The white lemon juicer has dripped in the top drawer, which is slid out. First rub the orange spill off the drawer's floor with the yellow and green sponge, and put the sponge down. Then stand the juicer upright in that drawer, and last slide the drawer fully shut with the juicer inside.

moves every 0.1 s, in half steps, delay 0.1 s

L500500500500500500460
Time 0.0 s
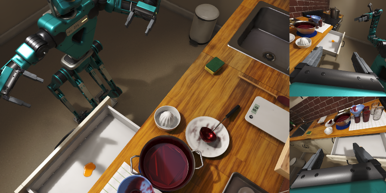C559 R405684369586547482470520407094e329725393 L496687460458533416410497543094e515730546

L511506502500494500460
L529514502502486502460
L550522504504478501460
L569530506506470501460
L577534508506466501460
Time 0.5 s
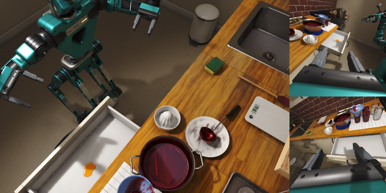C559 R405684369586547482470520407094e329725393 L504690460469535412405495531060e514731550

L579536507507464503460
L579536507507464503465
L580536509506462501500
L578536512506462501500
L578536512506464501500
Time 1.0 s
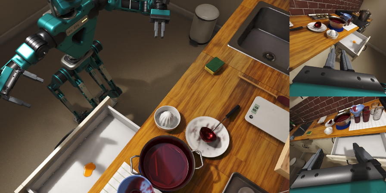C559 R405684369586547482470520407094e329725393 L529701463503541409401492493012e511732561

L580536509506464501500
L580538511507464503500
L578536512507464503500
L578536512506464501500
L579534514506462501500
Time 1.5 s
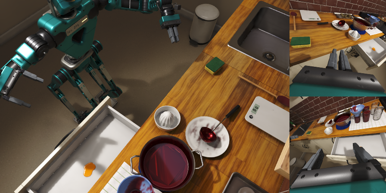C559 R405684369586547482470520407094e329725393 L551711466533547418409492459012e511732564

L577536514507462503500
L577534514506464501500
L577536514506464501500
L577536516507464503500
L577536516507462503500
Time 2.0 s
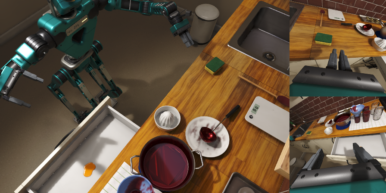C559 R405684369586547482470520407094e329725393 L573722470557552437429494430012e512733559

L575536516508462500500
L575536516508464500500
L573534515506464501500
L569532516504466501500
L556526512504472501500
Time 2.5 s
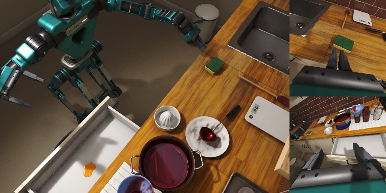C559 R405684369586547482470520407094e329725393 L591731474573556461454498411012e513733550

L539518508504480501500
L521508504502490500500
L507504503500496500500
hold
hold
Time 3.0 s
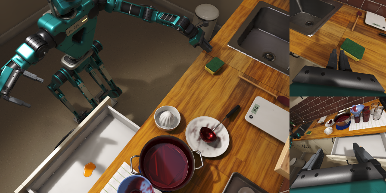C559 R405684369586547482470520407094e329725393 L599734476577558472466500406012e514732544

L500502500
L506518499
L514536497
L524546489e499504488
L533542483e503492477
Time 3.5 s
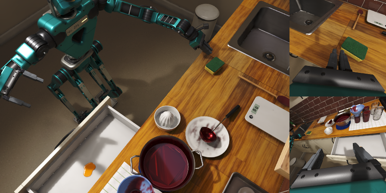C559 R405684369586547482470520407094e329725393 L601739475577558472466500406012e514733543

L538524475e504484462
L539508471e508472453
L538502467e507462449
L535500464e504458444
L529498463e500458443
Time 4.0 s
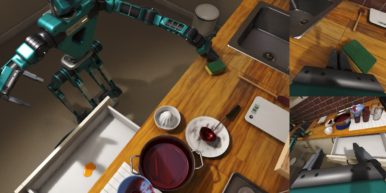C559 R405684369586547482470520407094e329725393 L612744467577558472466500406012e515727533

L521494467e497458447
L511474485e501464475
L501456504500498500500e505474503
L477452497501490506500
L452454476503484512500
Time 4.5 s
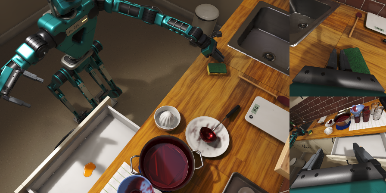C559 R405684369586547482470520407094e329725393 L613736462577559474469499405012e516716523

L435466457505480515500e495464468
L433478453506478517500e489460457
L447488462503482514500e489466459
L464494475502490510500
L483496489501496506500
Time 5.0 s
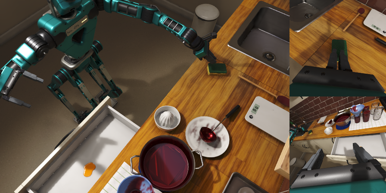C559 R405684369586547482470520407094e330725393 L599730453572568488484500401012e514709516

L495502497500498502500
hold
hold
L500502500500500500540
L500506498500498500540
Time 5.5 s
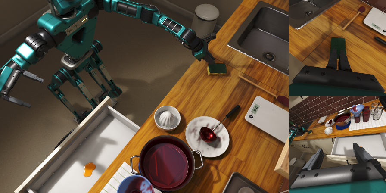C559 R405684369586547482470520407094e329725393 L598731452571569489485500401013e513707514

L500508498500496500540
L502508498500496500540
L502512498500496500540
L502520498500496500540
L503536497500496500537
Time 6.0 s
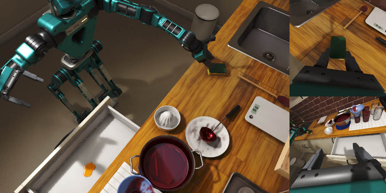C559 R405684369586547482470520407094e329725393 L598733451571569492489500401054e512708512

L505546497
L508544498e497512495
L506536501e501504496
L504520501e500504498
hold
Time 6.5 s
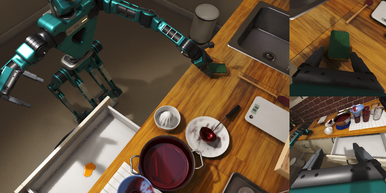C559 R405684369586547482470520407094e329725393 L600744451572569493490500400086e511711510

hold
hold
L498500500500500500465
hold
L500500500
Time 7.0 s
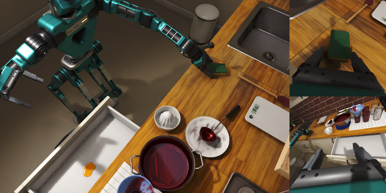C559 R405684369586547482470520407094e330725393 L599744451572569493490500400086e511711510

hold
hold
hold
hold
hold
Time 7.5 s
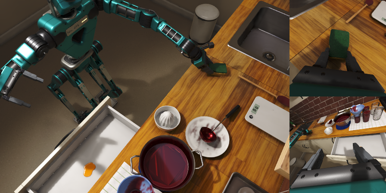C559 R405684369586547482470520407094e330725393 L599744451572569493490500400052e511711510

L500490502
L497470503
L488454509
L474446520
L468454523
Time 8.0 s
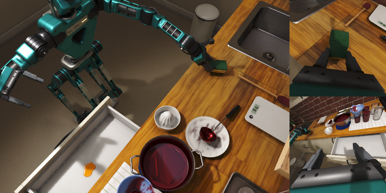C559 R405684369586547482470520407094e330725393 L597737452572569493490500400052e513709513

L474468520
L484482512
L493492506
hold
hold
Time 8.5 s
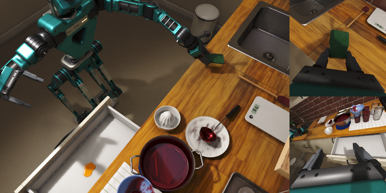C559 R405684369586547482470520407094e330725393 L592730456572569493490500401052e516708522

hold
R509520504497496497492 L491500496500508500500
R516540509494494491500 L477500491500518500500
R521550510494492489500 L466500487500526500500
R523552509494490489500 L460500484500534500500
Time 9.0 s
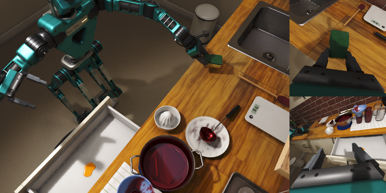C559 R409691371589542484475519405086e329733396 L588730454570569484478500402052e517709527

R523554509494490489500 L455500483500536500500
R523554511494490489500 L453498483500536500500
R524552515494490489500 L453500483500538502500
R526550517492490491500 L453500483500538502500
R528550516492490491500 L451498484500536500500
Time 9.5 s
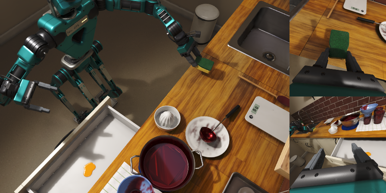C559 R415704374594532490485515402086e331747404 L576730450562570463448500414052e518712536

R530550518492488493500 L451500484500536500500
R533546521493486495500e504528528 L451500484500536500500
R536544523493488495500 L451500484500536500500
R536542525493488497500 L450498484500538502500
R538538526494486499500 L452500486500538502500
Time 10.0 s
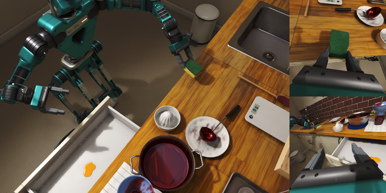C559 R424718379596527499497508400086e333757412 L562730446545569444422500437052e518714544

R542534532492486500500 L452500486500536500500
R544530533492486502500 L450498486500536500500
R544524533493484506500 L450498486500536500500
R546520535493484508500 L448500487500538500500
R547514537493486508500 L448500489500538502500
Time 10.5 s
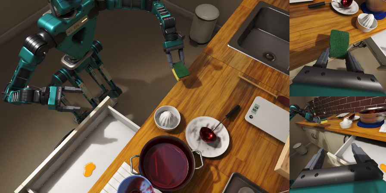C559 R436726388595529511511501401086e336758412 L548729442523570432405501468052e518715547

R547510539494486510500 L450498488500536502500
R547504539492486512500 L450498488500536500500
R547500539493488514500 L448500489500536500500
R547496539495488513500 L448498489498538500500
R545492537495488513500 L449500491500538500500
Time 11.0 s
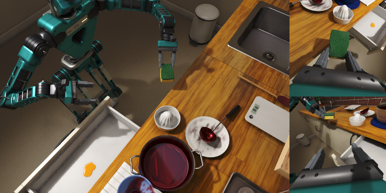C559 R450728399589540521524496403086e339748398 L534729439498570428400500503052e518717545

R543488536495488513500 L451500490500536502500
R540486532495490515500e563464452 L453498492500534502500
R540484532495490515500e588492463 L453498492500534500500
R543482536495488515500e604498469 L451498492500536500500
R541480538494490518500 L449498493500536500500
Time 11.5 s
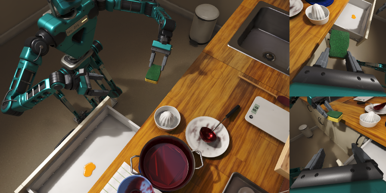C559 R461725409580554528535496406086e355736384 L520728437473569433407500537052e518718540

R541478538494490518500 L449498493500536500500
R541478536496490517500 L449498493500536500500
R542478534495490515500 L451500492500536500500
R541478536495488515500 L452500494500536500500
R541480536494488518500 L452498496500536500500
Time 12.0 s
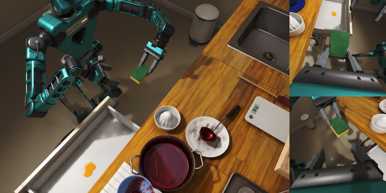C559 R474718420565569532546498411086e389730379 L505728435450570448428500569052e517719529

R535482531495490515500 L452498496500536502500
R528484525496494511500 L456500495500534502500
R515490513497496505500 L464500495500526500500
R505496505 L477498497500518500500
L487498499500510500500
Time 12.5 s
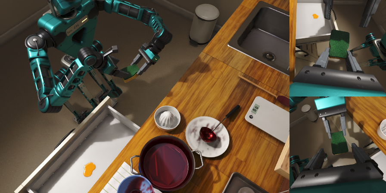C559 R480715425556576533551500414086e402724381 L495728434437569464450500586052e514718520

hold
hold
hold
R510516506
R521534512
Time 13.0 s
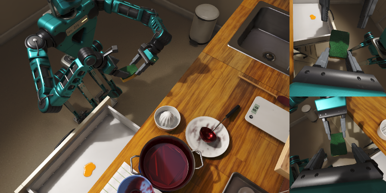C559 R481716426557575533551499414086e402724381 L494728434437569465451500587052e514718520

R526546517
R529548518
R524540515
R517528511
R509514504
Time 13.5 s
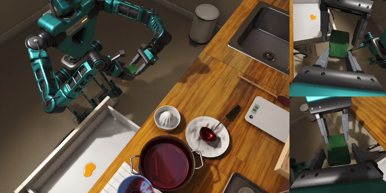C559 R487727430556576533551499414086e404729384 L494728434437569465451500587052e514718520

hold
hold
R498500500
R498500500500500502467
R500500500
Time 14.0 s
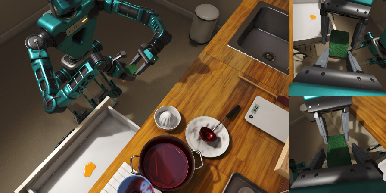C559 R488728430556576533551500414086e405730384 L494728434437569465451500587052e514718520

hold
hold
hold
hold
hold
